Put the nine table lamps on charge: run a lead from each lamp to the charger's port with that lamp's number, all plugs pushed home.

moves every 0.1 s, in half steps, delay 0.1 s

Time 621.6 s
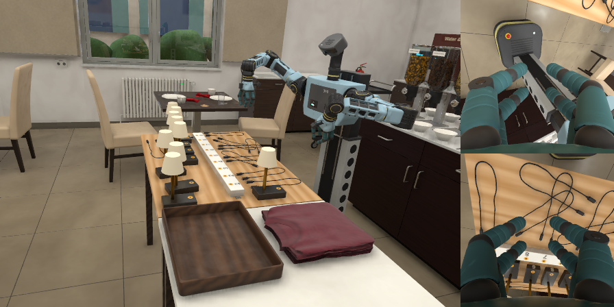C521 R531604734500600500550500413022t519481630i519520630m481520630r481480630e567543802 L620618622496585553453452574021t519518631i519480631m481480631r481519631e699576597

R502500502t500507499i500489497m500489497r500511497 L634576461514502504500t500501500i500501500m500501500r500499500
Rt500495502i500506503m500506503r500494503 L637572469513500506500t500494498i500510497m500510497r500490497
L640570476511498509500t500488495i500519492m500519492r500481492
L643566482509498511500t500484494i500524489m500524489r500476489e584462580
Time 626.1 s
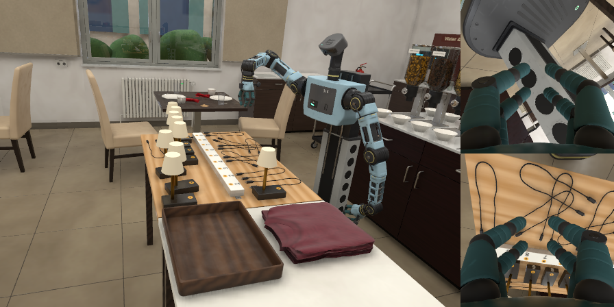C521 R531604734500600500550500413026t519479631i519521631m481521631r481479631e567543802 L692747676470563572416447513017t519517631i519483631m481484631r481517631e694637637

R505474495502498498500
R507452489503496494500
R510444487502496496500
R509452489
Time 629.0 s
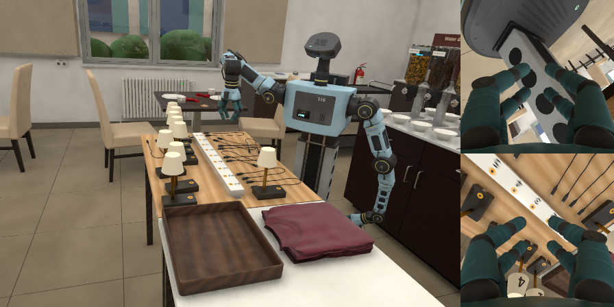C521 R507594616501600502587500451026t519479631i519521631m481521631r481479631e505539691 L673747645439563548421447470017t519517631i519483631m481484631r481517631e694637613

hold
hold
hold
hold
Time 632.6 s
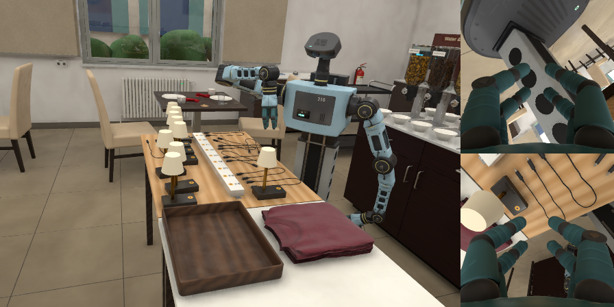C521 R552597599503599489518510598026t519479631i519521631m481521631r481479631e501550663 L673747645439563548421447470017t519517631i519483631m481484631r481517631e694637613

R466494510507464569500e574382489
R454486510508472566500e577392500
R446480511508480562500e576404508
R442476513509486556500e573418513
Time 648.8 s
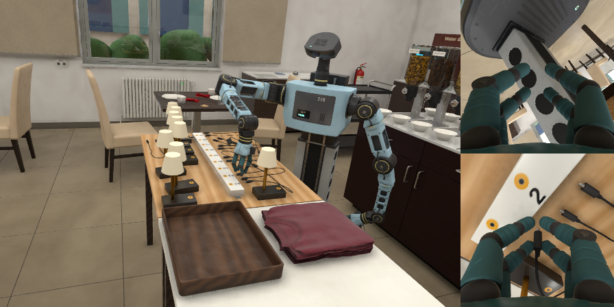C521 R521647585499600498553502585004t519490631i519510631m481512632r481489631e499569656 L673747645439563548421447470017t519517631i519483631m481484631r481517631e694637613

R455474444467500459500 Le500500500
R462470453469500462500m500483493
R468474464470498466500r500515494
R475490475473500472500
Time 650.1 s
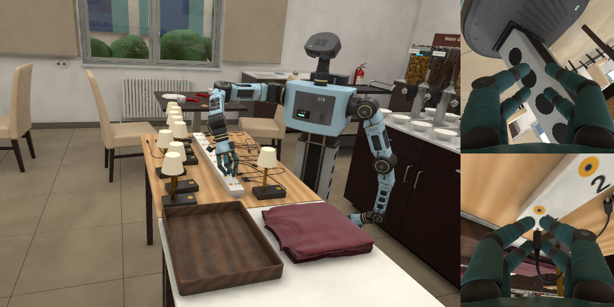C521 R511643573531590470555508583004t519490631i519510631m481511632r481488632e496576663 L673747645439563548421447470017t519517631i519483631m481484631r481517631e694637613

R491518507503500494500
R482534512506500489500
R484538512r500519491
R489530507m500481490
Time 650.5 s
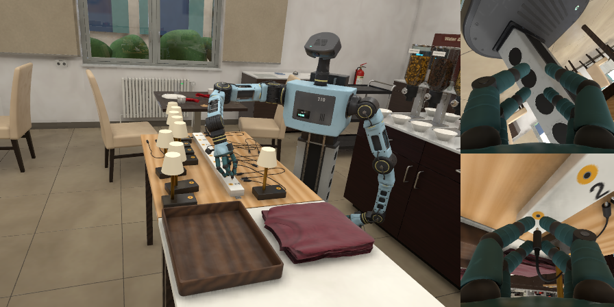C521 R509646574535590472555505583004t519490631i519510631m481511632r481488632e496577663 L673747645439563548421447470017t519517631i519483631m481484631r481517631e694637613

R496522503502500498500
R500514502m500480490
R502512502r500520491
R502510502500500500500
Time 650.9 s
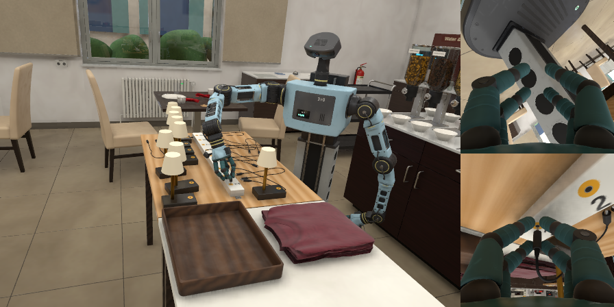C521 R508650574536589473555503583004t519490631i519510631m481511631r481488632e497580662 L673747645439563548421447470017t519517631i519483631m481484631r481517631e694637613

Rr500520490
hold
Rm500480489r500521490
Rm500479489
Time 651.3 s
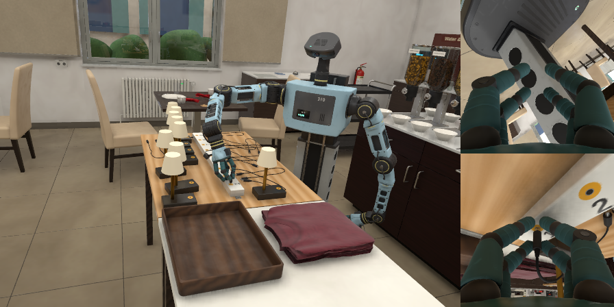C521 R508651574536589473555503583004t519490631i519510631m481511631r481489632e497580662 L673747645439563548421447470017t519517631i519483631m481484631r481517631e694637613

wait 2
R500500502503500504500r500522489
R500500502507500511500
R500498502512500518500m500478489
R502498502513500522500
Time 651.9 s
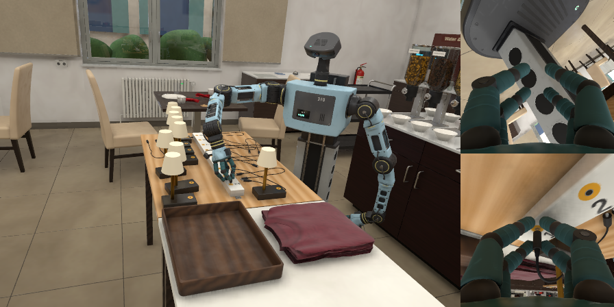C521 R508651574534591475555503583004t519490631i519510631m481511631r481489631e497579661 L673747645439563548421447470017t519517631i519483631m481484631r481517631e694637613

R502498500515500522500
R502498502512502520500m500478488
R500502502507500509500r500523488
R500506502500500500500
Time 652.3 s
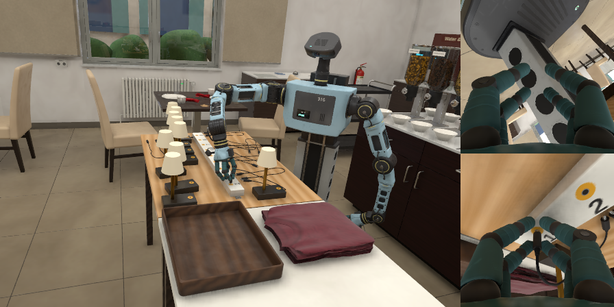C521 R508651574525595481555503583004t519490631i519510631m481511631r481489631e498577658 L673747645439563548421447470017t519517631i519483631m481484631r481517631e694637613

R496512503497500496500m500477488
R495516505r500523488
R495518505
R498520504r500523488e501502492
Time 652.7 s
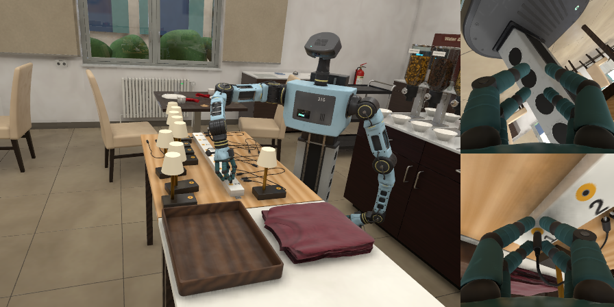C521 R508651574525595480555503583004t519490631i519510631m481511631r481489631e498578659 L673747645439563548421447470017t519517631i519483631m481484631r481517631e694637613

R502518500
R504516497502500500500m500476488r500524488
R502510500m500477488
R498508502
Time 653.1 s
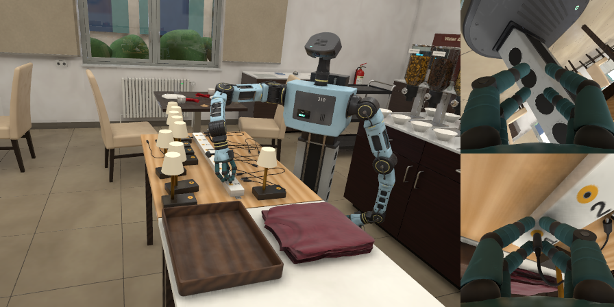C521 R509653574525595480555503583003t519490631i519509630m481506629r481495629e498578658 L673747645439563548421447470017t519517631i519483631m481484631r481517631e694637612

R496502501m500493497r500505498
R496498501i500502502m500501501r500498501
R496494501m500503501r500496501
R498490502m500503501r500496501
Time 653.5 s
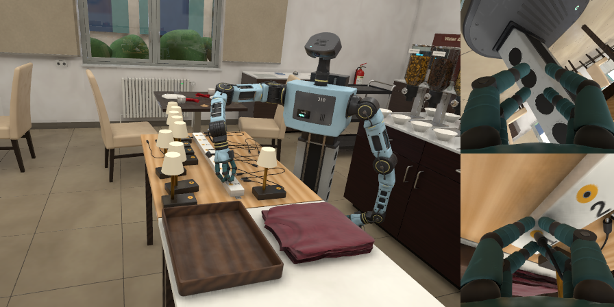C521 R509653574525595481555502583003t519490631i519509630m481506630r481494630e498578658 L673747645439563548421447470017t519517631i519483631m481484631r481517631e694637612

Rm500503501
hold
hold
hold
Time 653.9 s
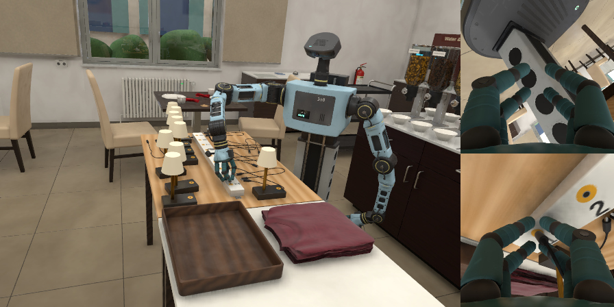C521 R508652574525595481555502583004t519490631i519511632m481510631r481490631e498577658 L673747645439563548421447470017t519517631i519483631m481484631r481517631e695637612

R500498502i500499499
hold
hold
hold
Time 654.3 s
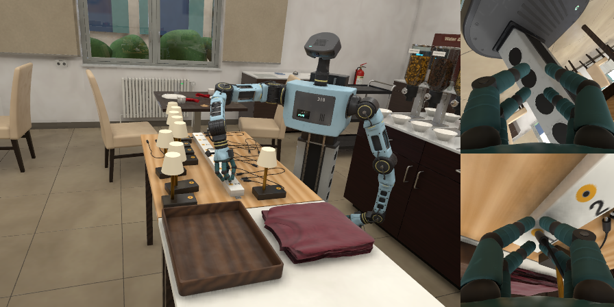C521 R508652574525595480555502583003t519490631i519510631m481510631r481490631e498577658 L673747645439563548421447470017t519517631i519483631m481484631r481517631e694637612

R502498502
R504498501
hold
hold
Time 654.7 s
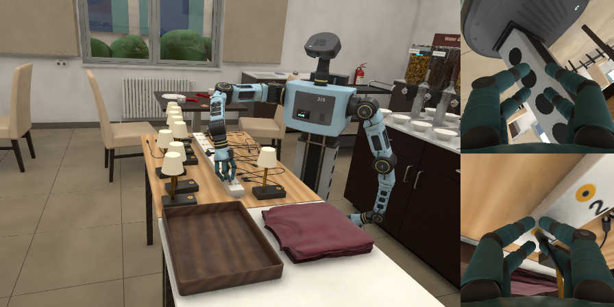C521 R508651574525595480555502583003t519490631i519510631m481510631r481490631e498577658 L673747645439563548421447470017t519517631i519483631m481484631r481517631e694637612

hold
hold
hold
R500484502
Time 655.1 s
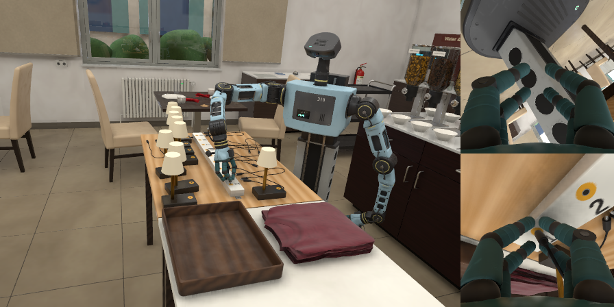C521 R509651574525595480555502583003t519490631i519510631m481510631r481490631e498577658 L673747645439563548421447470017t519517631i519483631m481484631r481517631e694637612

R502468502
R504460499
R511460495
R513466492
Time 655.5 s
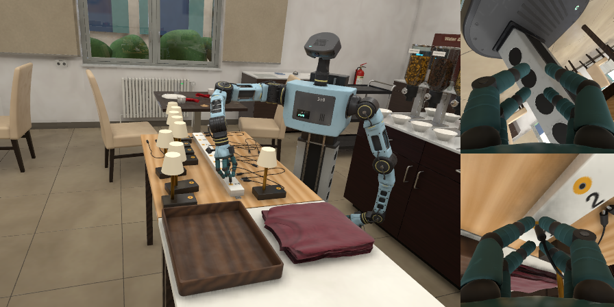C521 R509647574525595480555503583003t519490631i519510631m481510631r481490631e497576659 L673747645439563548421447470017t519517631i519483631m481484631r481517631e694637612

R515470490
R511478493
hold
hold
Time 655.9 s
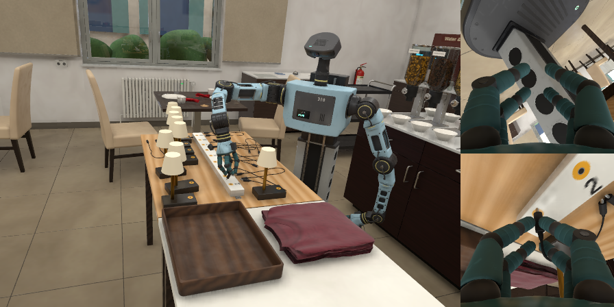C521 R511643572525595480555502583003t519490631i519510631m481510631r481490631e498574658 L673747645439563548421447470017t519517631i519483631m481484631r481517631e694637612

hold
hold
hold
R471488520
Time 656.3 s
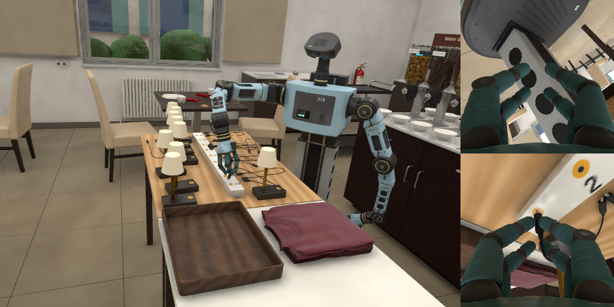C521 R511642572525595480555502583003t519490631i519510631m481510631r481490631e498574658 L673747645439563548421447470017t519517631i519483631m481484631r481517631e694637612

R445480537e488492533
R445496537e490494533
R464522528
R486540512
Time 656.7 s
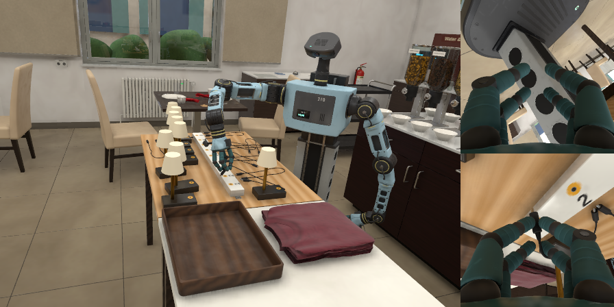C521 R504641577525595480555503583003t519490631i519510631m481510631r481490631e497573662 L673747645439563548421447470017t519517631i519483631m481484631r481517631e694637613

R498546504
R502538502
R504528501
R513518496
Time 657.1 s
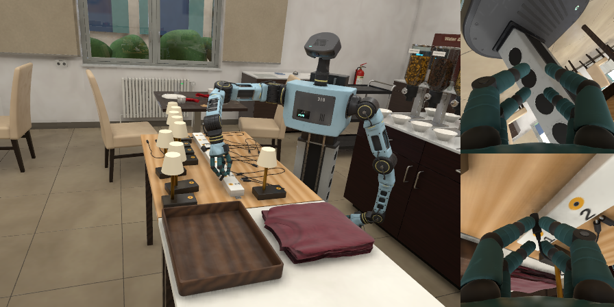C521 R503648577525595481555502583003t519490631i519510631m481510631r481490631e496575662 L673747645439563548421447470017t519517631i519483631m481484631r481517631e694637612

R524508487
R533502482
R535500480
R535500482
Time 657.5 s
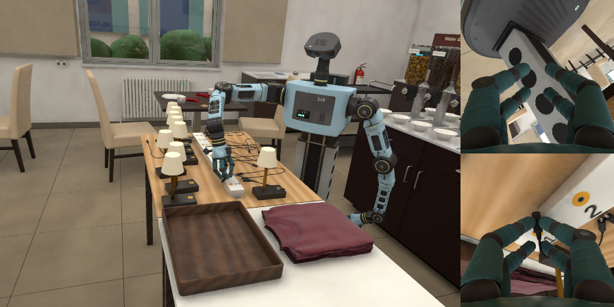C521 R507650575525595480555502583003t519490631i519510631m481510631r481490631e497577659 L673747645439563548421447470017t519517631i519483631m481484631r481517631e694637612

R530498484
R524498489
R511498495
R495498505
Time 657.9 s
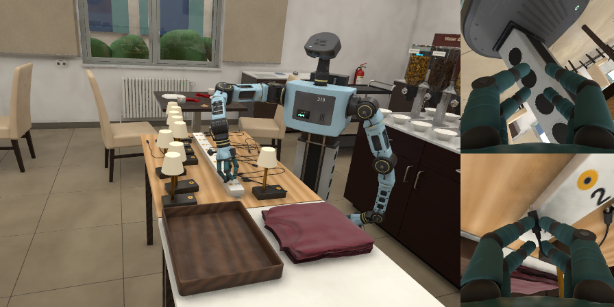C521 R511649573525595480555503583004t519490631i519510631m481511631r481490631e498577657 L673747645439563548421447470017t519517631i519483631m481484631r481517631e694637612

R482496514
R482496514
Rm500499499
R495498505
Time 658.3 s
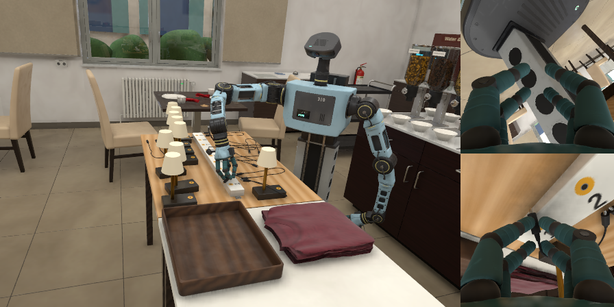C521 R508649574525595480555502583004t519490631i519510631m481511631r481490631e498577659 L673747645439563548421447470017t519517631i519483631m481484631r481517631e694637612

hold
hold
R500500502
R502502502m500498499
R502504502
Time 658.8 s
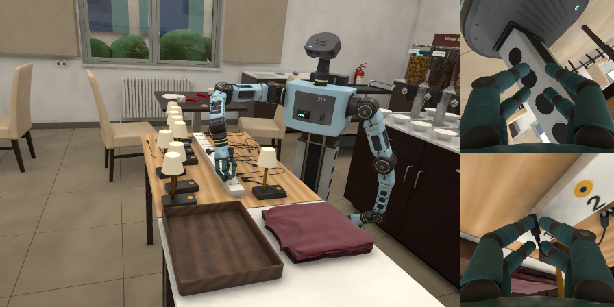C521 R508649574525595480555502583004t519490631i519510631m481511631r481490631e497577659 L673747645439563548421447470017t519517631i519483631m481484631r481517631e694637612

R502506502
R502506502m500498500
hold
hold
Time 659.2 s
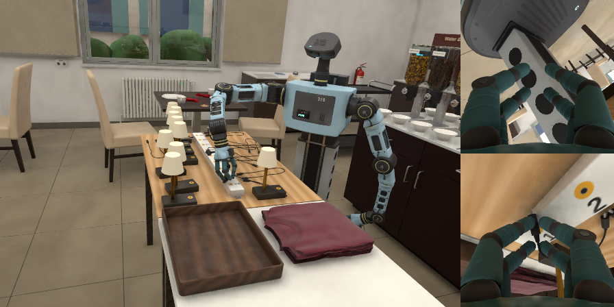C521 R508650574525595480555502583004t519490631i519510631m481510631r481490631e498577659 L673747645439563548421447470017t519517631i519483631m481484631r481517631e694637612

hold
Rm500499500
hold
R500496500e501492496
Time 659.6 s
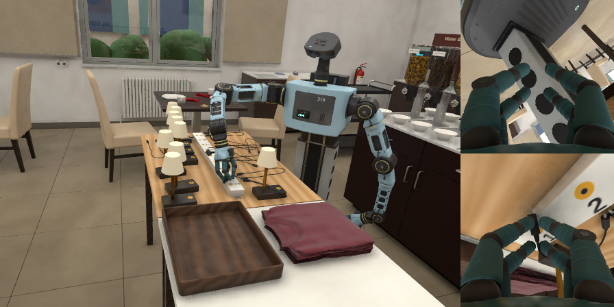C521 R509651574525595480555503583004t519490631i519510631m481509631r481490631e498577659 L673747645439563548421447470017t519517631i519483631m481484631r481517631e694637612

R500482500
R502468500
R511458495m500500499
R517454490m500500499
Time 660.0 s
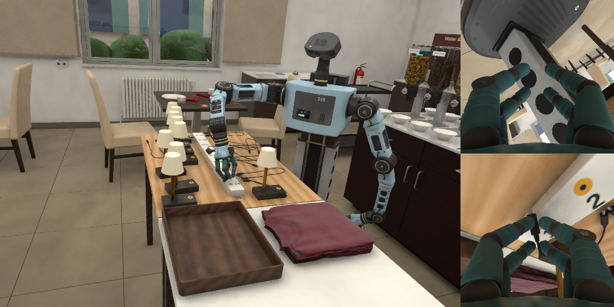C521 R509647574525595480555503583004t519490631i519510631m481510631r481490631e497575659 L673747645439563548421447470017t519517631i519483631m481484631r481517631e694637613

R515464490
hold
Rm500500501
hold
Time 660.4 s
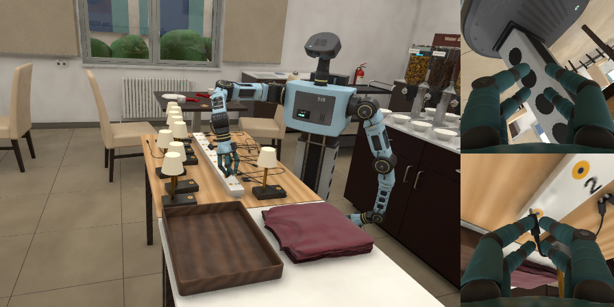C521 R511643573525595480555503583004t519490631i519510631m481510631r481490631e498574658 L673747645439563548421447470017t519517631i519483631m481484631r481517631e694637613

hold
hold
hold
Rm500500499
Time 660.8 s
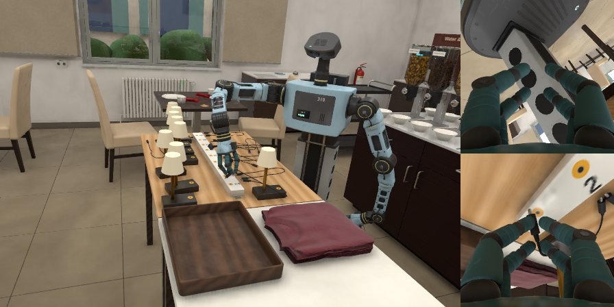C521 R511643572525595480555502583004t519490631i519510631m481510632r481490631e498574658 L673747645439563548421447470017t519517631i519483631m481484631r481517631e694637613

Rt500489500i500511500m500511499r500489500
hold
Rm500509500
Rr500496500
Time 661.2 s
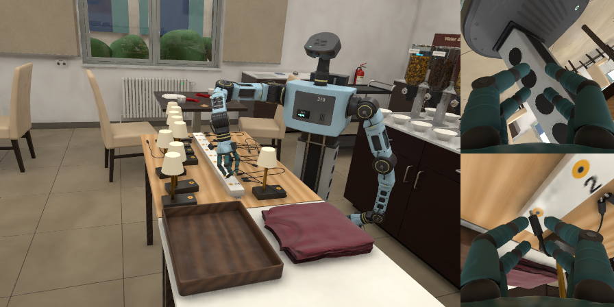C521 R511643572525595480555502583021t519481631i519518631m481519631r481482631e498574658 L673747645439563548421447470017t519517631i519483631m481484631r481517631e694637613

hold
hold
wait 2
R496492512503492504500t500498500i500503500m500503500r500497500
R493484523507484511500
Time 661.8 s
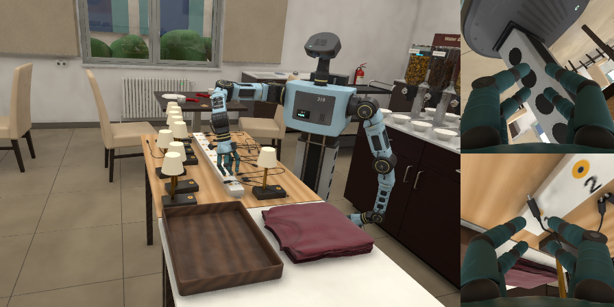C521 R511643573525595481555502583026t519479631i519521631m481521631r481479631e498574658 L673747645439563548421447470017t519517631i519483631m481484631r481517631e694637613

R488476531510476517500t500498500
R485472534513470522500
R484470530515466526500
R483470524514464530500e510466485
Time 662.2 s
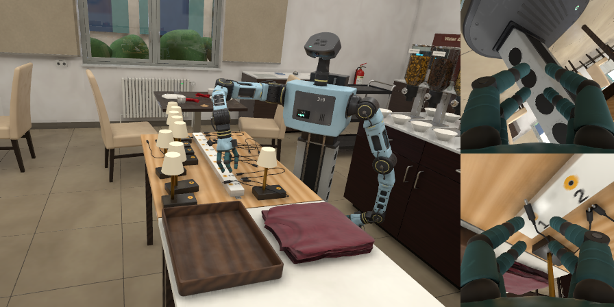C521 R509640576520597487546503589030t519477631i519523631m481524631r481477631e498571659 L673747645439563548421447470017t519517631i519483631m481484631r481517631e694637613

R484472518514464532500 Le498500500
R484474514513464536500
R487478510511466538500
R489484511509468539500
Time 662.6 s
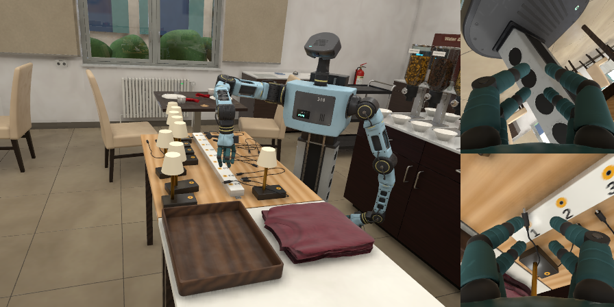C521 R506635580505600497527502596031t519477631i519523631m481524631r481477631e499566657 L673747645439563548421447470017t519517631i519483631m481484631r481517631e694637612

R493486509507470539500
R493490509507472541500
R495492509505472543500
R497494510502472545500
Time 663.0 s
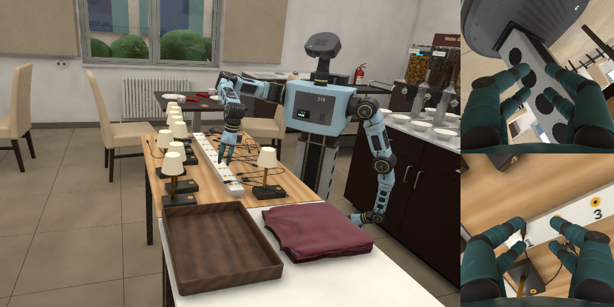C521 R504633581484599500510501599031t519477631i519523631m481524631r481477631e501562655 L673747645439563548421447470017t519517631i519483631m481484631r481517631e694637613

R497496508500474544500
R497498508500474544500
R495498507498474544500
R495500507496474544500
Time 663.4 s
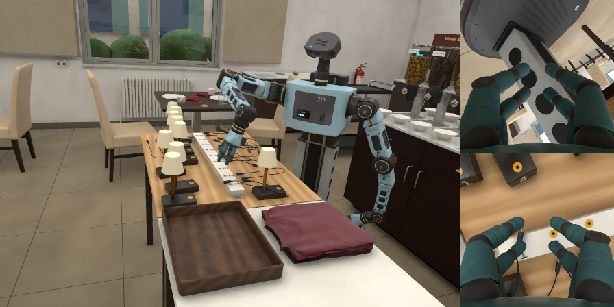C521 R502633582458591497493500600031t519477631i519523631m481524631r481477631e502559653 L673747645439563548421447470017t519517631i519483631m481484631r481517631e694637613

R495500505495474542500
R496502503493474541500
R498502504490474543500
R498504502488476543500
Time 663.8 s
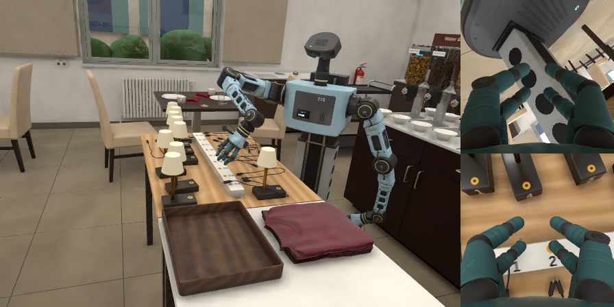C521 R501632583441580489481500598031t519476631i519523631m481524631r481477631e503558652 L673747645439563548421447470017t519517631i519483631m481484631r481517631e694637613

R502504498486476543500e509510481
R505506495486478543500e507522477
R511510489484480544500e508538469
R518516484482484544500e516550456
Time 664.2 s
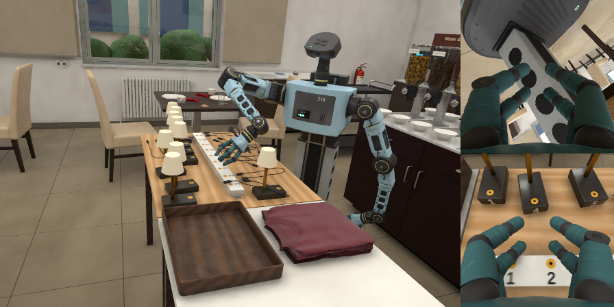C521 R501633582425561474467500594031t519476631i519523631m481524631r481477631e504560649 L673747645439563548421447470017t519517631i519483631m481484631r481517631e694637612

R530526474482490542500e530560437
R537536464483496538500e548562422
R542540459488502531500e557562421
R539538461491506521500
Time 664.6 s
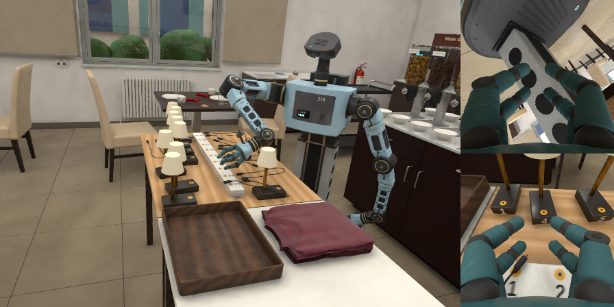C521 R504637577415540466462499593031t519476631i519523631m481524631r481477631e510569638 L673747645439563548421447470017t519517631i519483631m481484631r481517631e694637613

R530528474
hold
R506504497498500502500
hold
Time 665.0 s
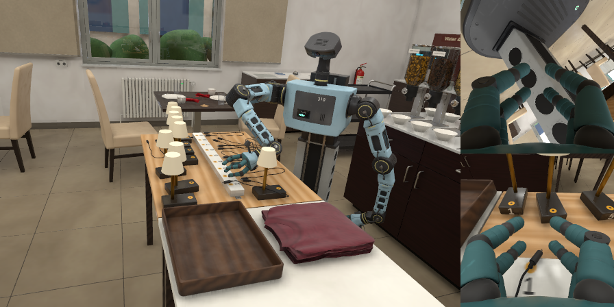C521 R509641572412533467465499594031t519476631i519523631m481524631r481477631e515574632 L673747645439563548421447470017t519517631i519483631m481484631r481517631e694637613

R500500502
hold
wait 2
R502516502500502500500
R506532501500504500500
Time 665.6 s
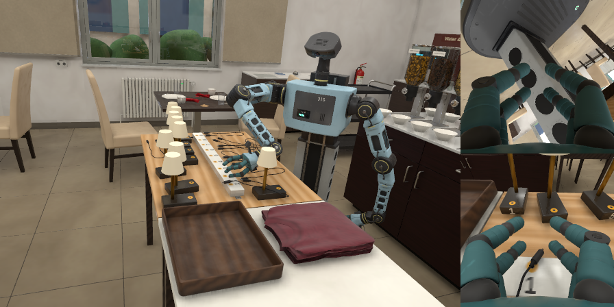C521 R509641572412533467465500593031t519476631i519523631m481524631r481477631e515575632 L673747645439563548421447470017t519517631i519483631m481484631r481517631e694637613

R506542501
R504542501
R502534502
R502526502
